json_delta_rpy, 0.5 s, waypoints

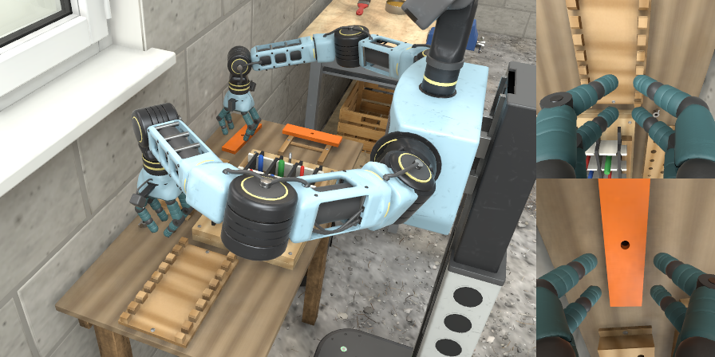R 581 -290 5, 0 0 -100, -100 8 0, 52, tips 19 -34 131, 19 34 131, -19 34 131, -19 -34 131. L 483 289 140, 0 0 -100, 100 0 0, 13, tips 19 15 131, 19 -15 131, -19 -15 131, -19 14 131. Base. Camera 38 969 836, 27 -76 -59, -93 -36 4

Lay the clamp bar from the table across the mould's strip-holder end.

{"right": {"position": {"x": 0.2, "y": 1.8, "z": -26.7}, "rotation": {"roll": -0.2, "pitch": -0.5, "yaw": 0.0}, "grip": 0.47, "thumb": {"thumb_x": 0.0, "thumb_y": -0.8, "thumb_z": -0.5}, "index": {"index_x": 0.0, "index_y": 1.0, "index_z": -0.4}, "middle": {"middle_x": 0.0, "middle_y": -0.1, "middle_z": 0.3}, "ring": {"ring_x": 0.0, "ring_y": 0.4, "ring_z": 0.3}}, "left": {"position": {"x": 0.1, "y": 0.2, "z": -0.2}, "grip": 0.11, "thumb": {"thumb_x": 0.0, "thumb_y": 0.1, "thumb_z": 0.0}, "index": {"index_x": 0.0, "index_y": -0.1, "index_z": 0.0}, "middle": {"middle_x": 0.0, "middle_y": -0.7, "middle_z": 0.0}, "ring": {"ring_x": 0.0, "ring_y": 0.1, "ring_z": 0.0}}}
